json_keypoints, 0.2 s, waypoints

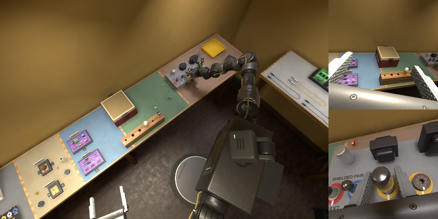R 519 -663 109, 73 -29 -62, -37 -93 0, 41. L 468 377 511, 73 -64 -25, -67 -75 -3, 110. Base. Camera 280 246 1279, 20 -37 -91, -88 -47 1
{"right": {"points": [431.8, -628.2, 183.3, 530.6, -634.1, 108.9, 508.3, -691.0, 108.7]}, "left": {"points": [380.8, 454.3, 541.2, 424.7, 329.0, 509.7, 511.3, 425.9, 513.1]}, "base": [0.0, 0.0, 0.000]}

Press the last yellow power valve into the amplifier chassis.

{"right": {"points": [431.9, -628.0, 183.2, 530.8, -634.0, 108.9, 508.4, -690.8, 108.8]}, "left": {"points": [380.9, 454.6, 540.8, 424.8, 329.3, 509.3, 511.4, 426.2, 512.8]}, "base": [-0.1, 0.0, 0.000]}
